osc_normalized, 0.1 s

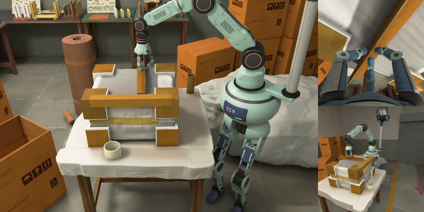R 312 -489 180, 0 1 -100, 76 -65 0, 22, tips 0 -20 146, 16 9 147, -16 9 147. Base. Camera 1307 652 884, -59 -60 -54, -71 70 -1

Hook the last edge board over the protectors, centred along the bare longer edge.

[-0.001, -0.001, -0.016, 0.000, 0.000, 0.000, 0.82, 0.000, 0.008, 0.000, -0.009, -0.005, -0.003, 0.009, -0.005, -0.003, 0.000, 0.000, 0.000]
